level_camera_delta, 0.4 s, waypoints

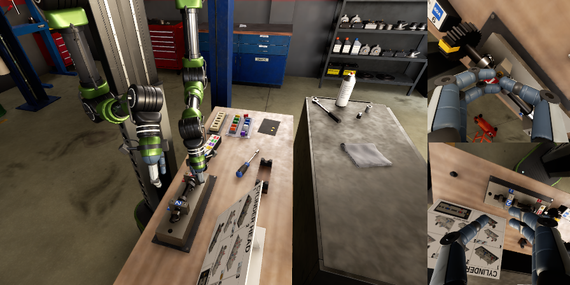R -179 489 460, 0 100 0, -13 0 99, 35, tips 0 -27 146, 12 25 147, -12 25 147. L -89 676 640, -10 96 24, 37 26 -89, 1, tips 0 10 128, 12 -13 131, -12 -3 127. Base. Camera 1599, -2 62 79, 100 2 0

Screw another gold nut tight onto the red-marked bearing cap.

R500500500500500500501t500500500i500500500m500500500 L502495497500421499512t500506501i500498500m500489503 B500500500
